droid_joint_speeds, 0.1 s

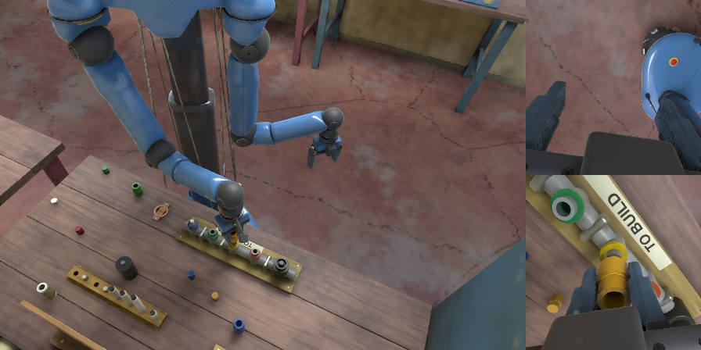R joints -46 28 82 0 -110 -166, 439 149 122, 0 0 -100, -52 85 0, 32. L joints 85 -9 122 0 -113 -70, 105 500 80, 0 0 -100, 26 -97 0, 94. Torso joints 773. Base. Camera 986 176 1135, -61 7 -79, 7 100 3

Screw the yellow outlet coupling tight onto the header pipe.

[0.00, -0.03, -0.16, 0.00, 0.19, 0.00, 0.77, -0.01, 0.00, 0.00, 0.00, 0.00, 0.01, 0.00, 0.000, 0.000, 0.000, 0.00]
